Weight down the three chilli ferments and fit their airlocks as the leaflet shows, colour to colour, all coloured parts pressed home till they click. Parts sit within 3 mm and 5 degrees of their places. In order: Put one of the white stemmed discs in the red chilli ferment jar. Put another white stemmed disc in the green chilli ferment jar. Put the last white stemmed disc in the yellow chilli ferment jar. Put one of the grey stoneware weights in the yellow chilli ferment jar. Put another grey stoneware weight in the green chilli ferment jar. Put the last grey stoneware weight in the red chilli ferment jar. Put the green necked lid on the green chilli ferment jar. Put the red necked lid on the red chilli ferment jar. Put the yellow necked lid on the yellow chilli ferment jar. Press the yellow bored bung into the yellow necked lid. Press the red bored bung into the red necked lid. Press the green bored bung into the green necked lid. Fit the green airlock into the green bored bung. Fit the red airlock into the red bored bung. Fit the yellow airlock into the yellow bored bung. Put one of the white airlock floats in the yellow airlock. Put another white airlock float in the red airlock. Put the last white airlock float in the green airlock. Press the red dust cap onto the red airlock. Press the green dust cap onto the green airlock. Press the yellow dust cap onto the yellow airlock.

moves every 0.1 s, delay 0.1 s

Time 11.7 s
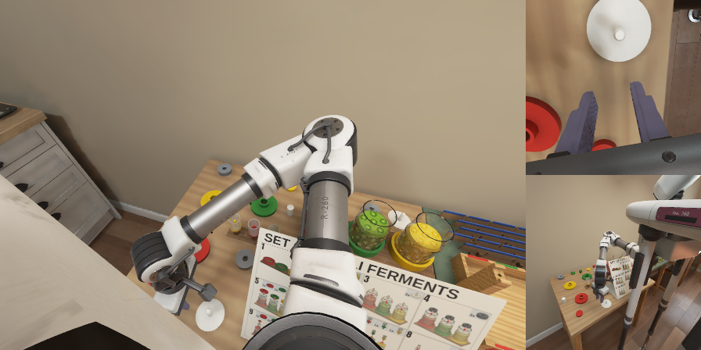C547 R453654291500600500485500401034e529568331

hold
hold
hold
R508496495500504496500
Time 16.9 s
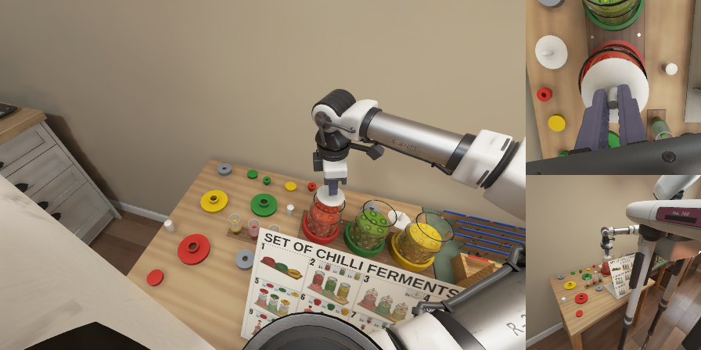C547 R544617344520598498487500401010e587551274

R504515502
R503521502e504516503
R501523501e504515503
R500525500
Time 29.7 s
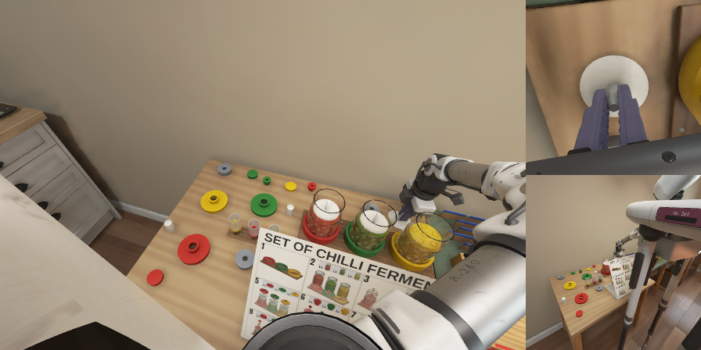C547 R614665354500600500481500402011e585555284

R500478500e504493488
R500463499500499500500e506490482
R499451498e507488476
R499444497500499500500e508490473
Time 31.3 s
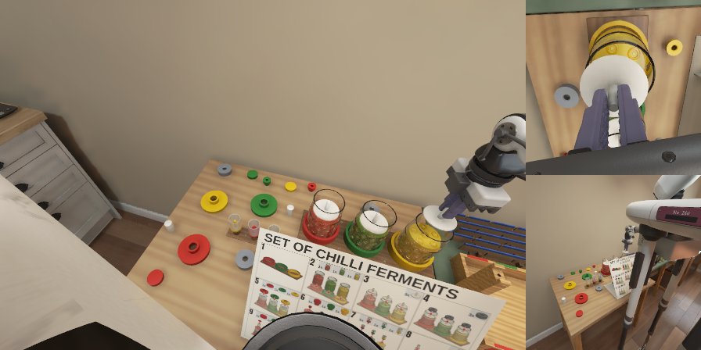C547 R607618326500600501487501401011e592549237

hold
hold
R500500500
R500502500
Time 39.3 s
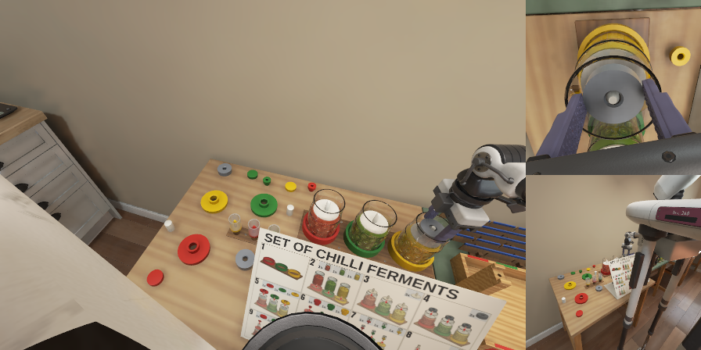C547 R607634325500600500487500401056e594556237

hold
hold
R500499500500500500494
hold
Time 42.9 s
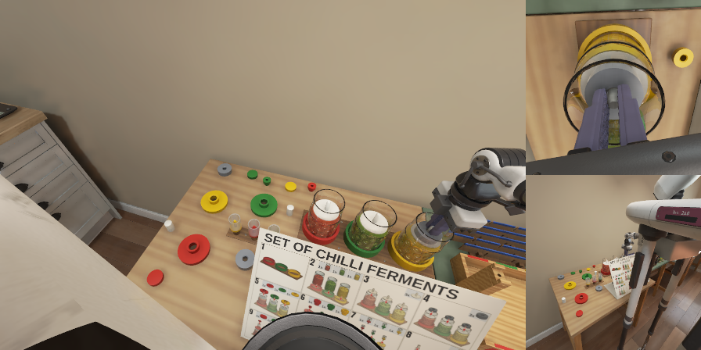C547 R607634325500600500487500401011e594557237

hold
hold
hold
R500499500
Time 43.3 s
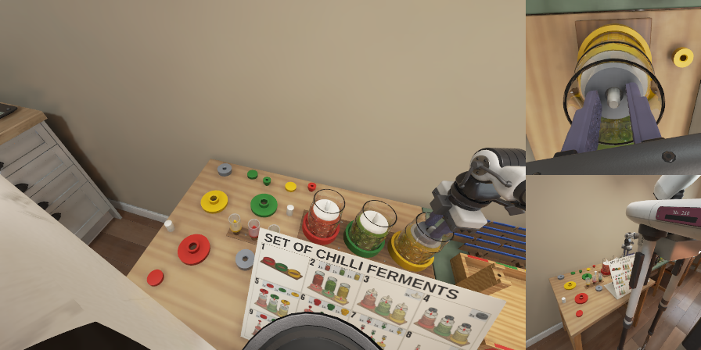C547 R607634325500600500487500401026e594557237

R500494500
R500488500
R500486500
R499488500
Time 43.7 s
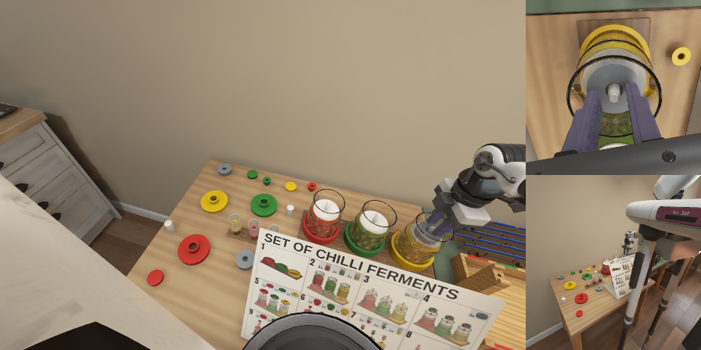C547 R607631325500600500487500401026e594556236

R499493500
hold
hold
hold
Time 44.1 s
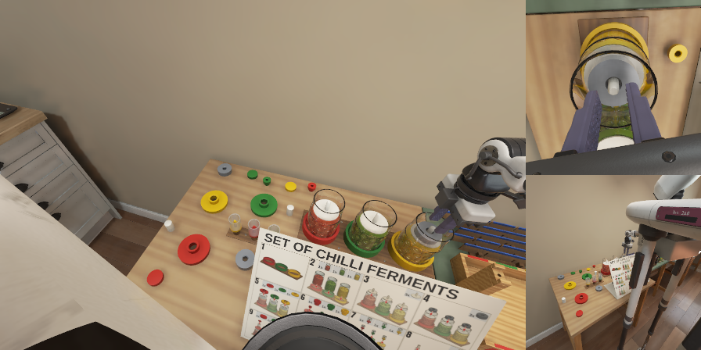C547 R607628325500600500487500401026e593554236

R496491500500500500540
R489482500499501500540
R474478502499501499540
R458481503500502499540e498495499
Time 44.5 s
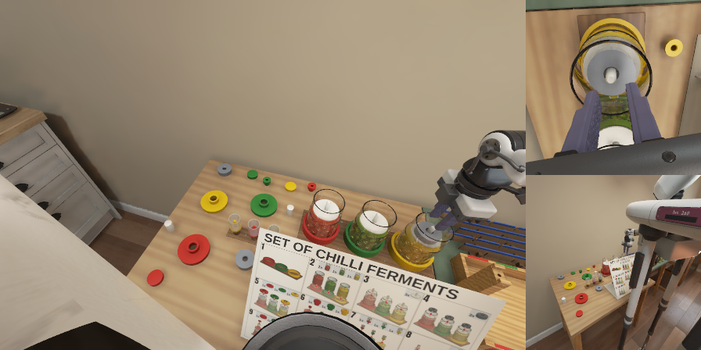C547 R604624325500600500486500401027e593552236

R447486504500505499540e500500500
R441492503500508500500e502505505
R438497504500510500500e502503512
R437501504500512499500e500498518
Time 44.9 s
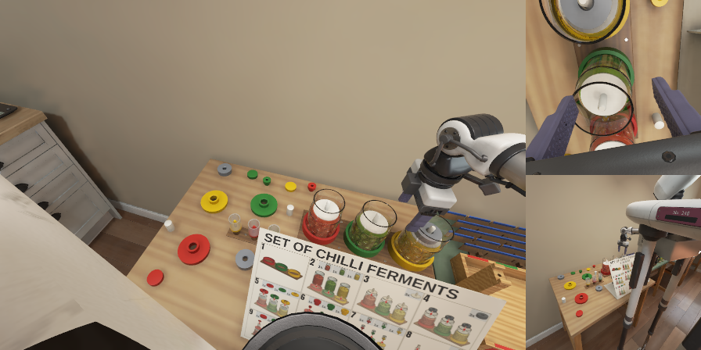C547 R581618326502600500478500402074e592550237

R437503503499514499500e500498524
R437504503499515499500e502506530
R438506503500516500500e500504534
R438509502500517500500
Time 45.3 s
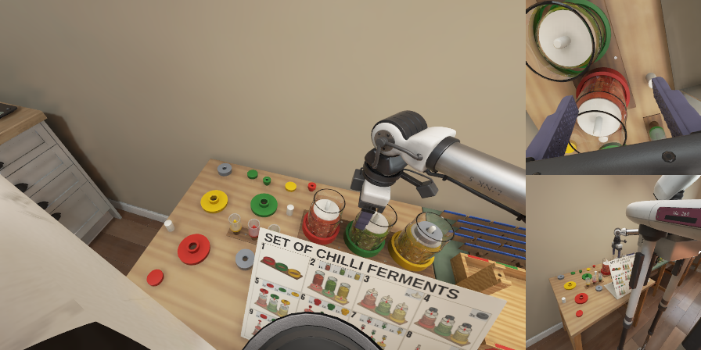C547 R555619328504600499459500409074e593550246

R437510501499517499500e495503546
R437510501499517499500e493510551
R438512501500517500500e487504552
R439514500500517500500e481498553
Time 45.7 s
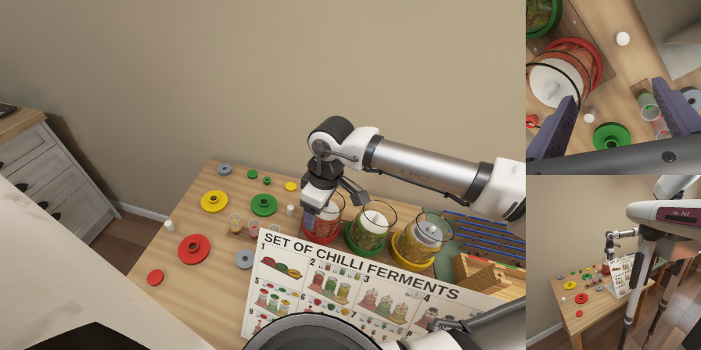C547 R528623328505600497438500422074e590552265

R439515499499516500500
R440518497499516501500
R442523495500515501500
R445527492501513500500
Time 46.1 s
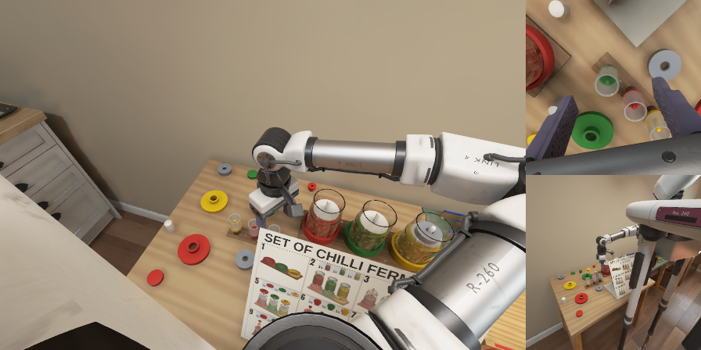C547 R503631327504600494421500438074e581551288

R454533488501511500500
R465538486500509501500
R480541487500506501500
R491540489500503501500
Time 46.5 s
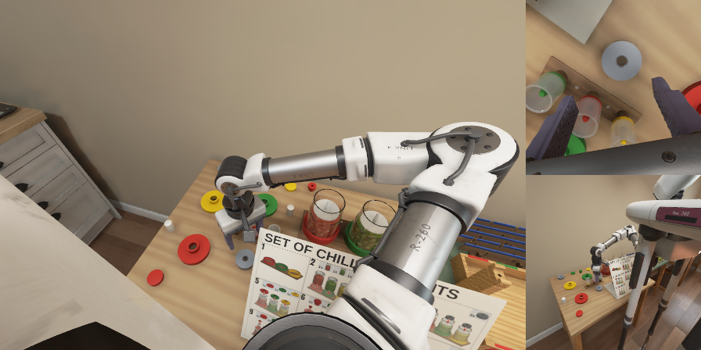C547 R485645322504600494413500451074e568556307

R497533493
R499523496
R500511499
R501503500
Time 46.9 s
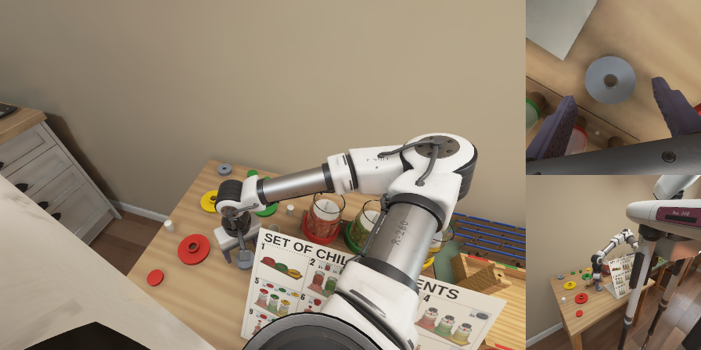C547 R484658319503600493412500452074e565564312

hold
hold
R503509499
R505517498
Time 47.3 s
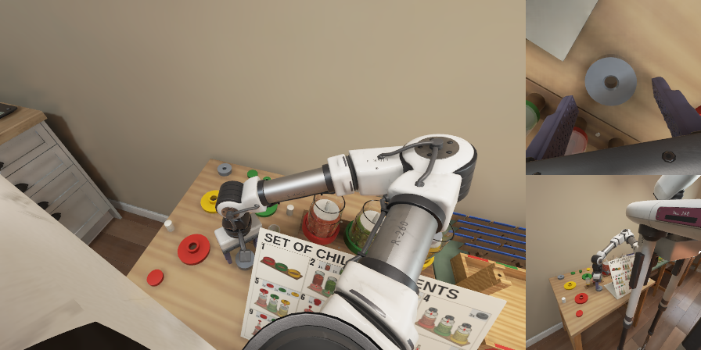C547 R484658320503600494412500452074e565564312

R504519498500501500500
R501516499500501500460
R500510500500500500460
R500504500500500500460
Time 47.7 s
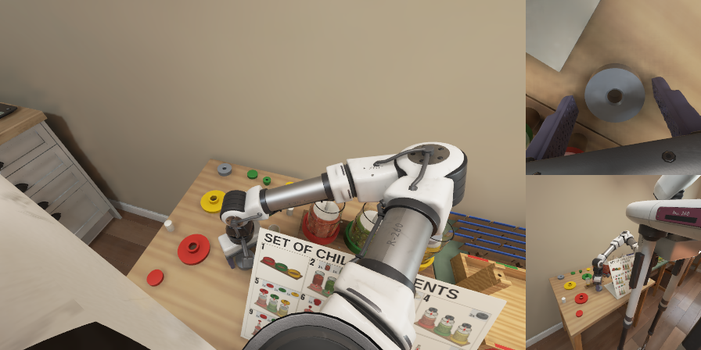C547 R485666319503600493412500453074e565568312

R500500500
hold
R500499500500500500460
R500499500500500500490
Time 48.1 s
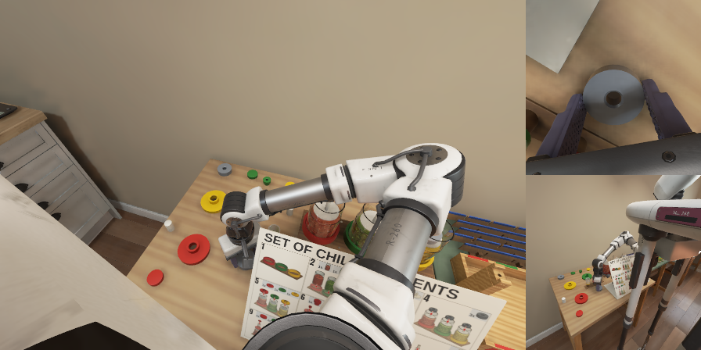C547 R485666319503600494412500453056e565569313

R500500500500500500490
R500498500500500500490
R499488501
R497474502
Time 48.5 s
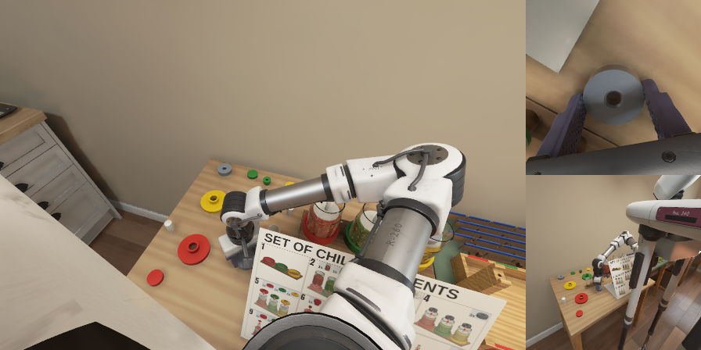C547 R485665319503600494412500453056e565569312

R495459507500499500500
R494448513500497500500
R501443517500494500500
R512444518500490500500e511474480
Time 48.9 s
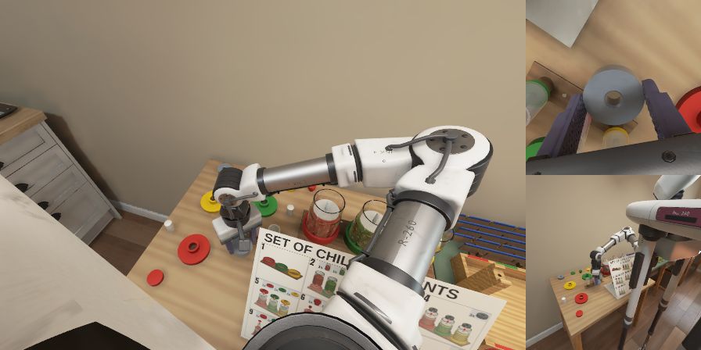C547 R484647323503600494413500450056e565560310

R527449518500487500500e521481471
R541456516500485499500
R553465513499483499500
R559472509499481499500
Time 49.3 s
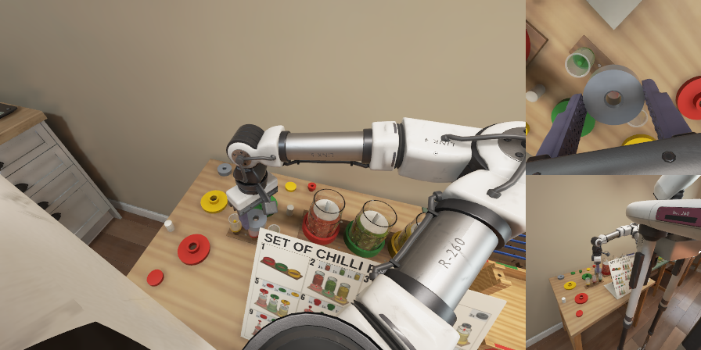C547 R496627330504600495425500434056e573550299

R563478507500480500500
R564483506500480500500
R565487505500480499500
R566490504500480499500
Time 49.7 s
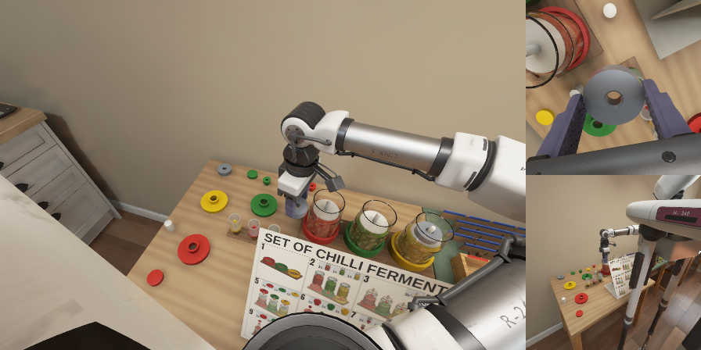C547 R523618333505600496447500415056e586551278

R566492503500481499500
R566495502499482499500
R566498502499483499500
R565502502500485499500
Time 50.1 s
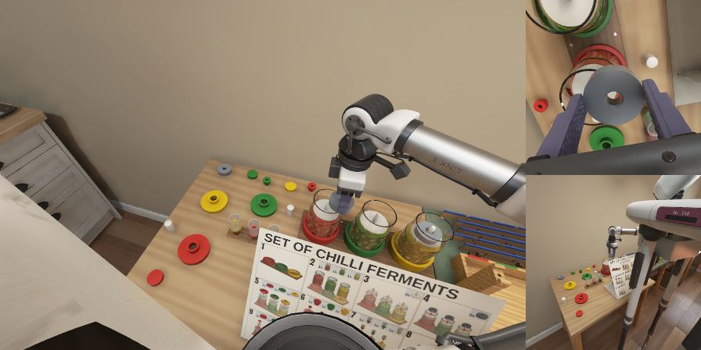C547 R550615334506600498472500404056e593555259

R559508502500489499500
R549513501500492499500
R532517501
R517516501
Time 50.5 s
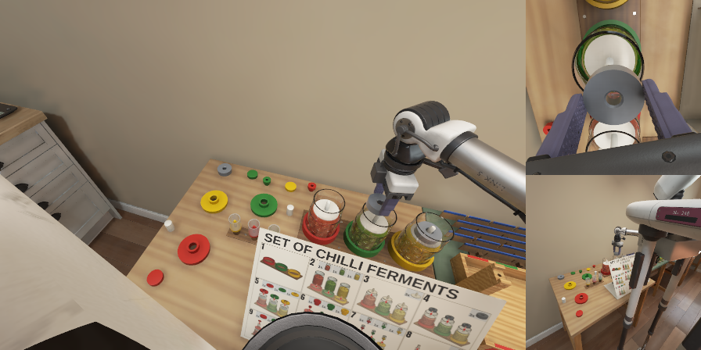C547 R573619334507600499486500401056e595561249

R506511501
hold
hold
hold
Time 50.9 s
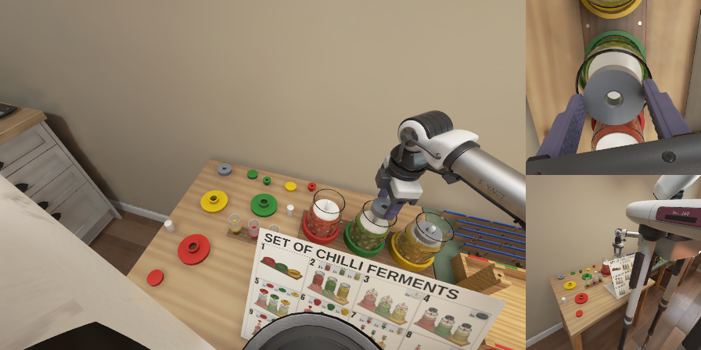C547 R576623335507600499487500401056e596563248

R499508500
R499516500
R499520501
R500519501
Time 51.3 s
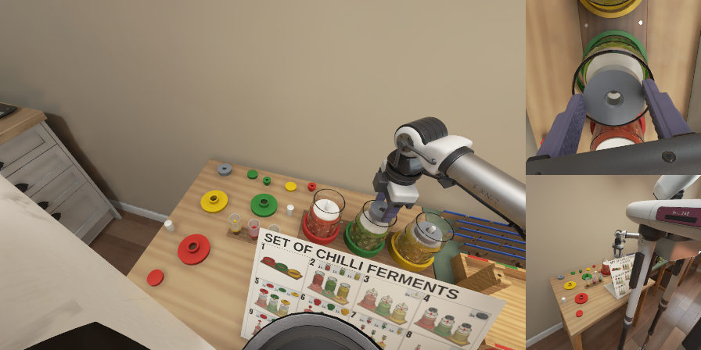C547 R576627335507600499487500401056e596564248

R500519500
R500516500500499500510
R500510500500499500503
hold
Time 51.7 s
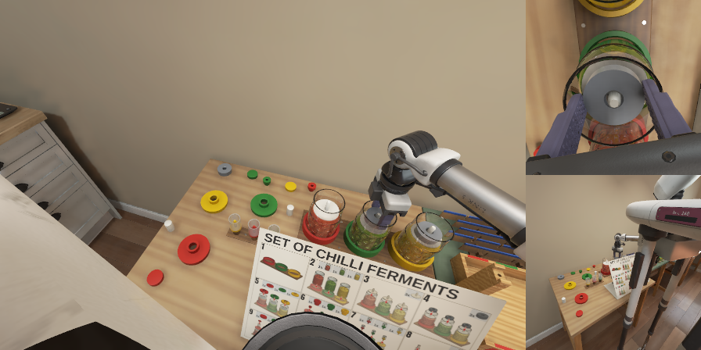C547 R576634335507600499487500401056e596568249

hold
R501500500500500500493
hold
R500499500
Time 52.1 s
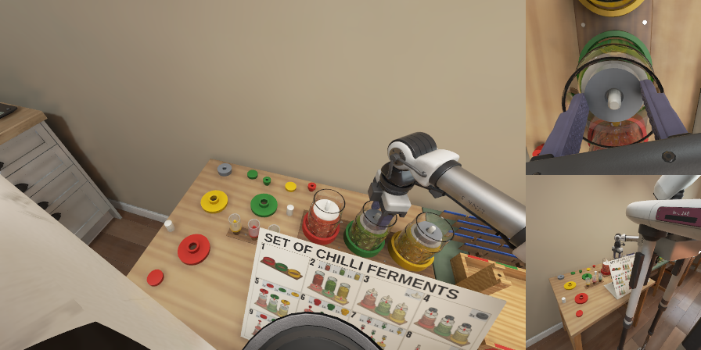C547 R576635335507600499488500401052e596569249

R500493500
R500486500
R500484500
R500487500500501500503
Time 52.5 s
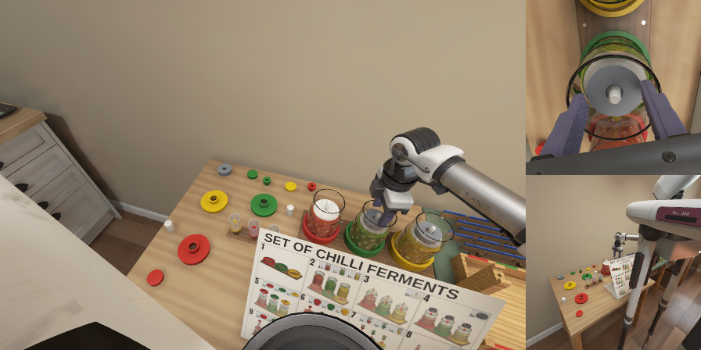C547 R576631335507600499487500401052e596567248

R500493500
R500497500
hold
hold
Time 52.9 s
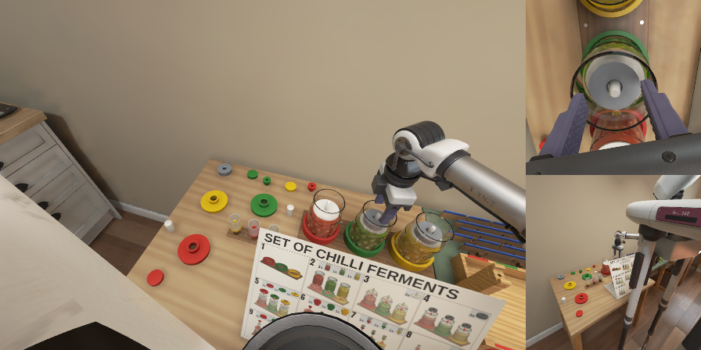C547 R576628335507600499487500401055e596565248

hold
hold
R492496505500499500519
R482492512
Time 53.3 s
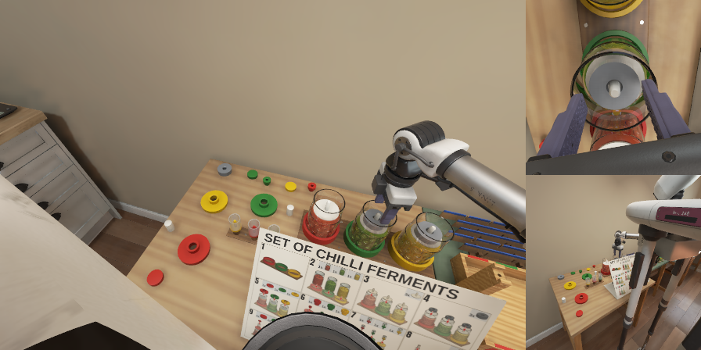C547 R576628335507600499487500401062e596565248

R469490522500500501500
R459491529e494498540
R452493533500500501500e491500547
R450496535501500501500
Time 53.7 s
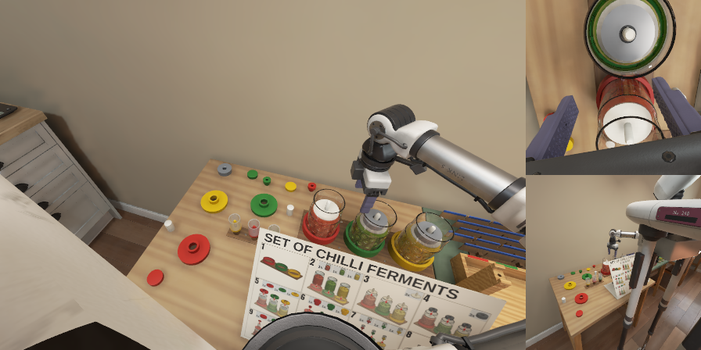C547 R561624345506600499487500401074e594564260

R448498535501500502500
R448500535
R448502535
R448504535501500502500
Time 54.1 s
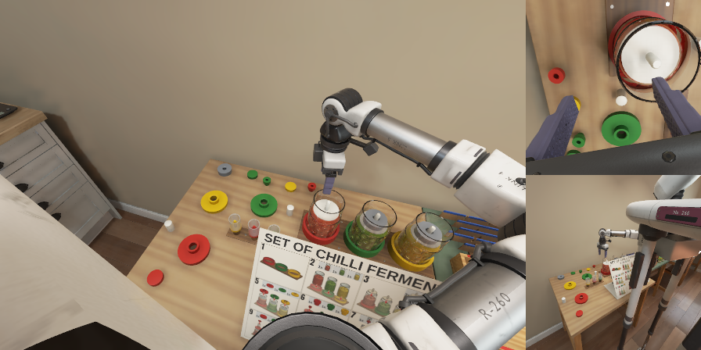C547 R540624360505600499487500401074e588564281

R448506535
R449509535501501502500
R449512534
R450514533500500502500
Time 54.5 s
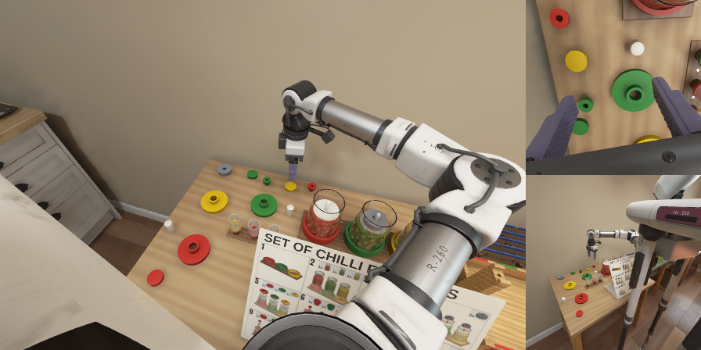C547 R518627375502600500486500401074e575565302

R450516533501500502500
R450518533
R451521532501501501500
R451522532
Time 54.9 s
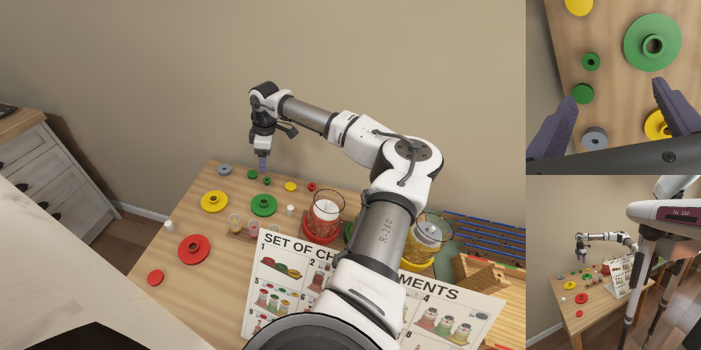C547 R497634388501600500486500401074e558570318

R452525531
R453526531
R454528530
R456529529501501501500
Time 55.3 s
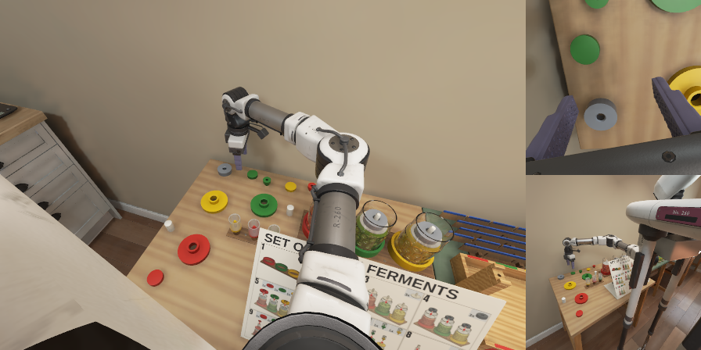C547 R477644401500600499485499401074e536576330

R461528526
R468525522
R477520515
R487515509
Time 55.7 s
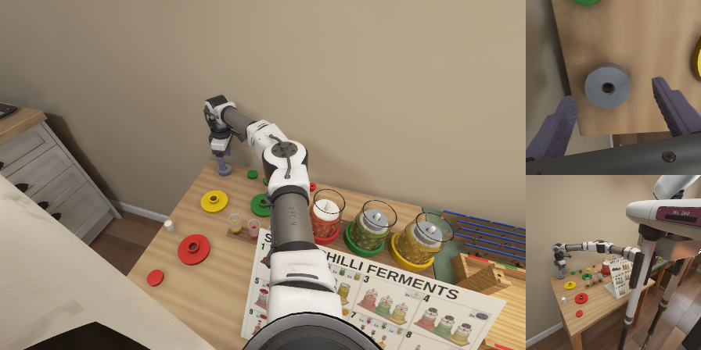C547 R462654410500600499484499401074e510584334

R495509505
hold
hold
hold
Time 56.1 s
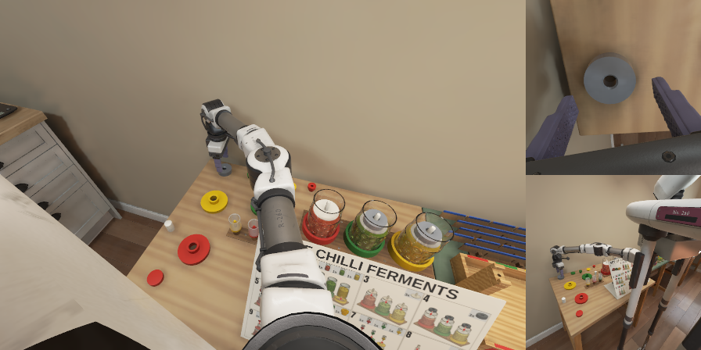C547 R459659413500600500484500401074e502587334

hold
R500499501e497492501
Re496487501
Re495485501
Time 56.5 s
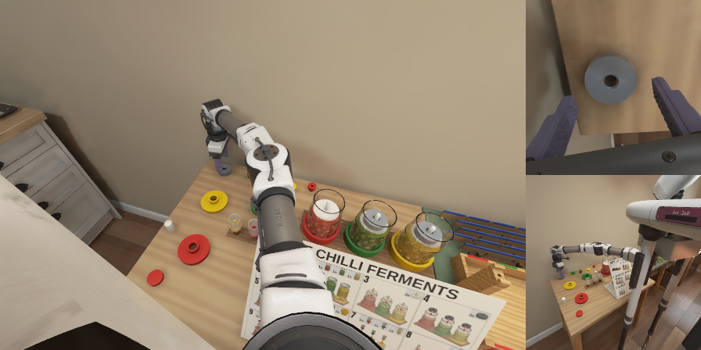C547 R459659413500600500484500401074e502586334

Re495487501
R500500500
Re493489499
R499500500
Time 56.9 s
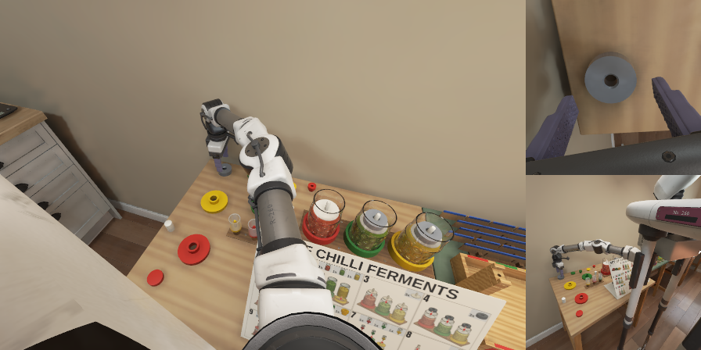C547 R459659413500600500484500401074e500581334

hold
Re483477498
Re479472497
Re482477497
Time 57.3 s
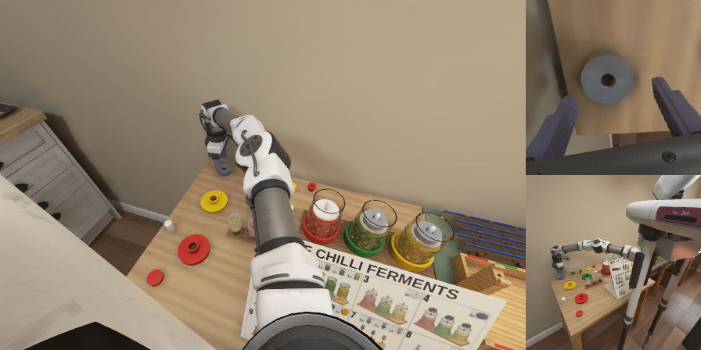C547 R458660412500600499485499401074e498579334

R502497502
hold
hold
hold
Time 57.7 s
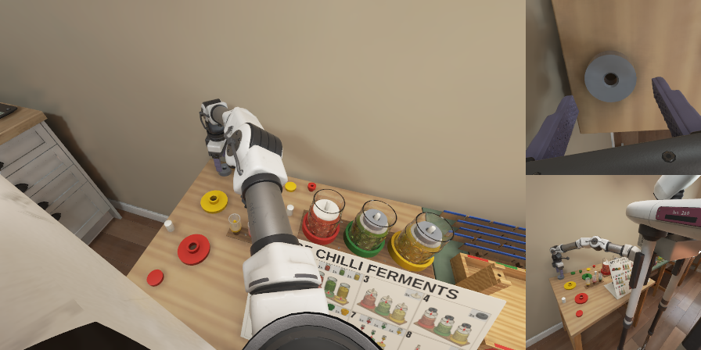C547 R459659413500600500484500401074e494573334

hold
R502509501
R504518502
R504521501e502518501
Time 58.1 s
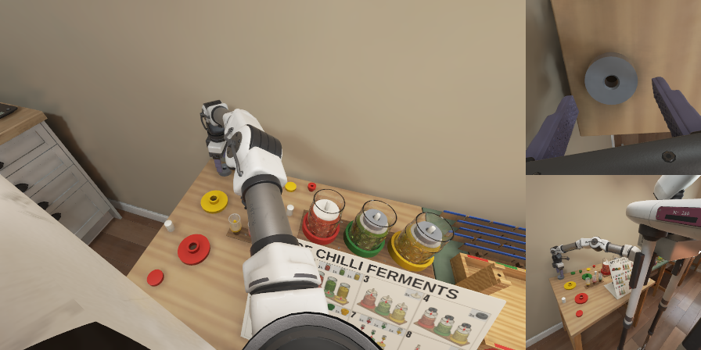C547 R459661413500600500484500401074e494574334

R502517500500500500460e502516500
R501510500500500500460e501511500
R500503500500499500460
R500500500
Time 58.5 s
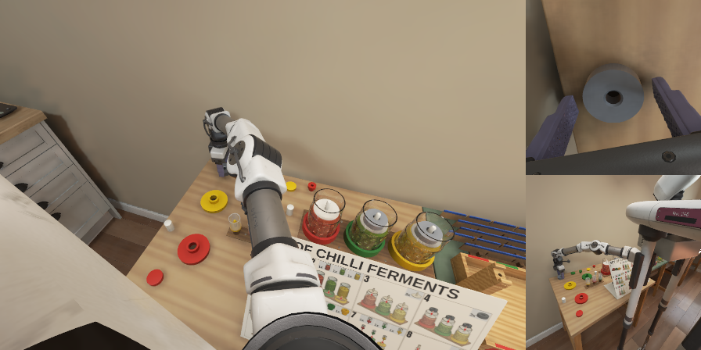C547 R460667413500600500484500401069e494581334

R500500500500500500460
R500500500500500500490
R500499500500500500490
R503492498500500500490
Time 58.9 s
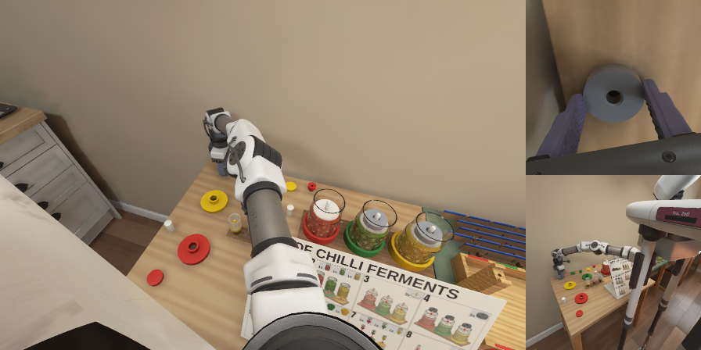C547 R460667413500600500485500401056e494581334

R507483495e522480502
R518475488e543470502
R527469479500500500500e556463500
R535465473e562457492
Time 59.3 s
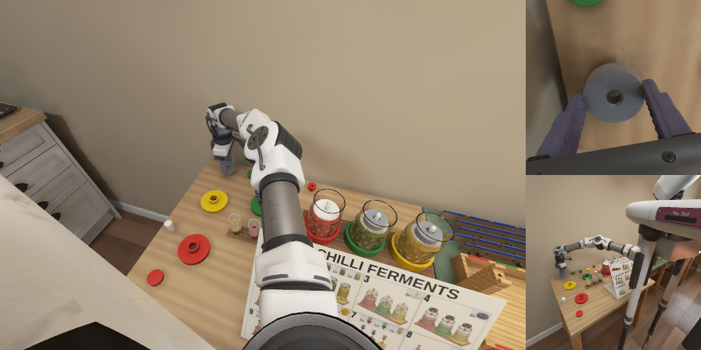C547 R465659410500600500485500401056e503573334

R539464468e563461486
R542465466e560464480
R543466465e558472477
R543468464499499500500e558481473
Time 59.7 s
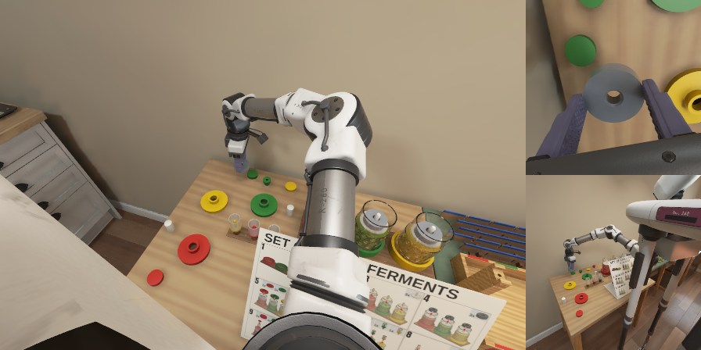C547 R481644396500600501485501401056e529556329

R544470464e559490470
R545472464e557496467
R546473464499500499500e553498464
R547476462e550503462
